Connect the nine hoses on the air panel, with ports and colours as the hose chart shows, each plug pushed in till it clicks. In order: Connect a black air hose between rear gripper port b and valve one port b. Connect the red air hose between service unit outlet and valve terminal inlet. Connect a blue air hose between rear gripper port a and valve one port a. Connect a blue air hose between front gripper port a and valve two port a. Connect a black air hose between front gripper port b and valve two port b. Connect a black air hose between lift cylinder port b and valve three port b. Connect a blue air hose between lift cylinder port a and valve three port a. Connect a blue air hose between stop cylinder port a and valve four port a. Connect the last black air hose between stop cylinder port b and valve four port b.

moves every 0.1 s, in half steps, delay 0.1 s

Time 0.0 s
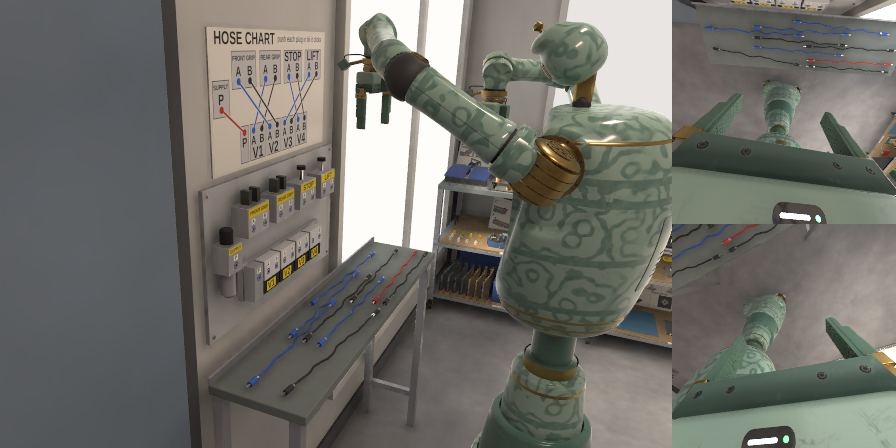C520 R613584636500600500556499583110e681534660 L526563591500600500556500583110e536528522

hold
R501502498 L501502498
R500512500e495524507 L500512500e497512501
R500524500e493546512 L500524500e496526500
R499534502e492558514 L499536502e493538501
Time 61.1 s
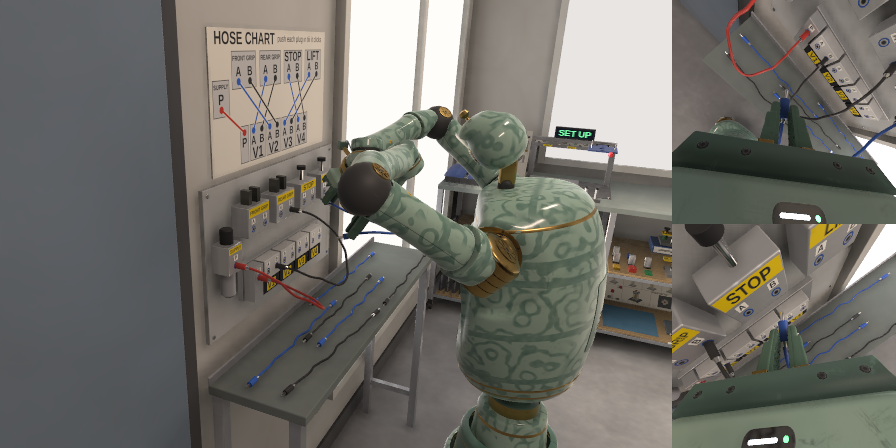C520 R497618611456575549575501566012e574565633 L509619547450585517492475597012e514573469

R465480420500472500500 L408496495522530509500
R460496420498472499500 L411512499522530509500
R453516423498472499500e460532466 L413530504520530509500
R448530428498472499500 L420544509520528509500
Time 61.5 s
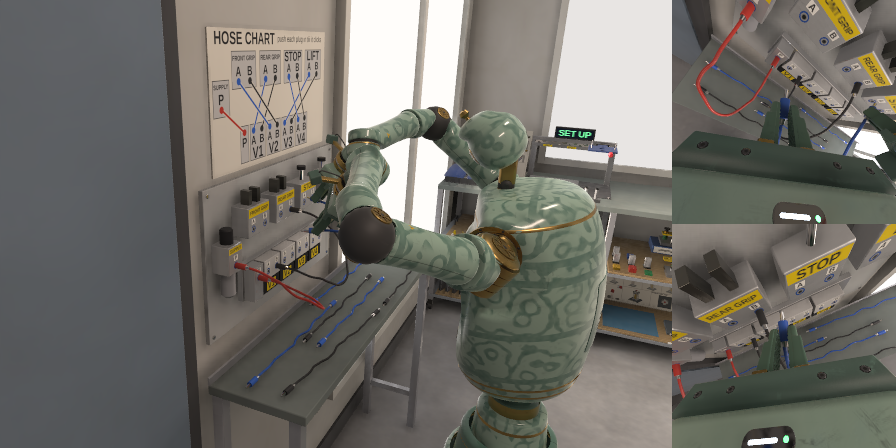C520 R489613594448576538559500581012e570565623 L490618546452577542516461591012e515588452

R450538439498476499500 L432560516518524508500
R458536456500482500500 L450570526515520506500
R475524476499488502500 L471580542509512504500
R489512491 L488586554504506502500
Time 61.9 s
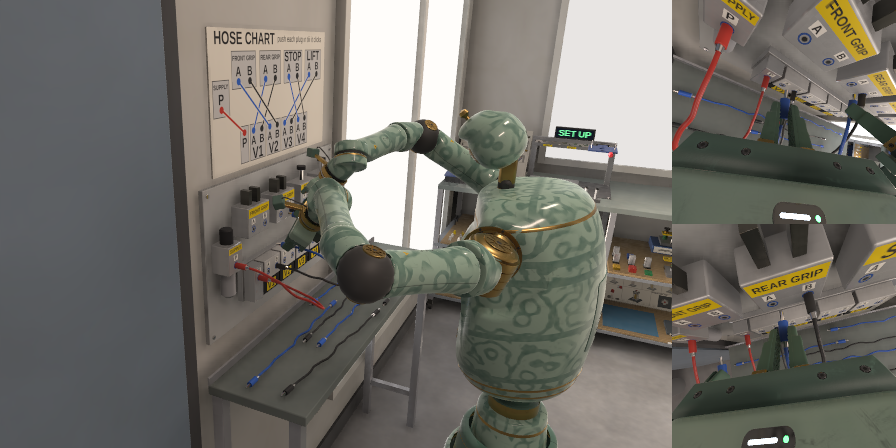C520 R479621580443577529545499590012e562573616 L474630549457568559534451580012e514601447

L497584558
L500580555
L501568544
L503552534
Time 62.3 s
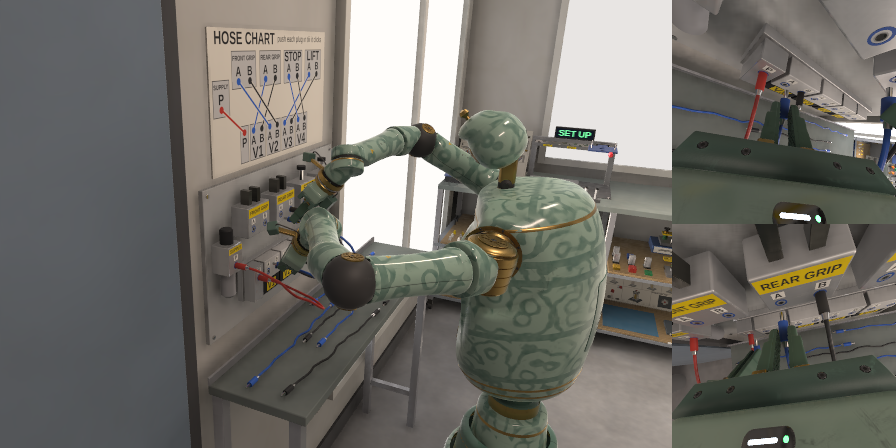C520 R477622579442577527542500591012e561575615 L472648560458567561537451579012e508607455

L505532524
L504518515
hold
hold
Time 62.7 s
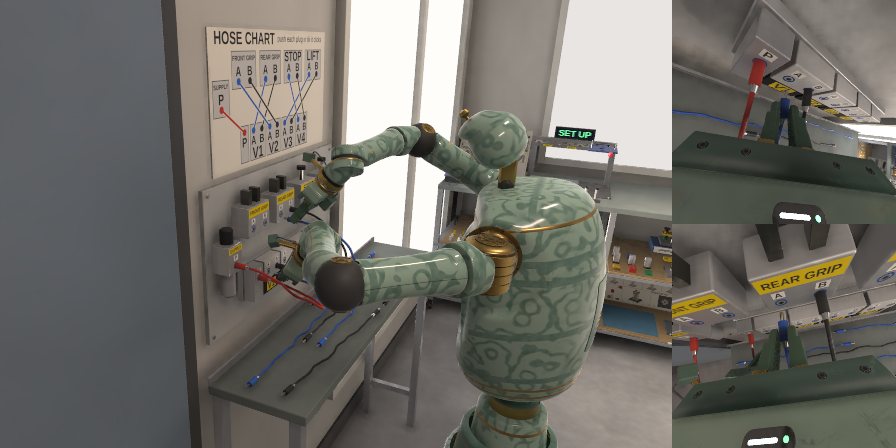C520 R477622579442577527542500591012e561575615 L472656565458567562537451579012e505611460

hold
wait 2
R501494503500496500500 L496494498502500501500
R499490506500494500500 L493490495
R499490506500494500500 L493490495
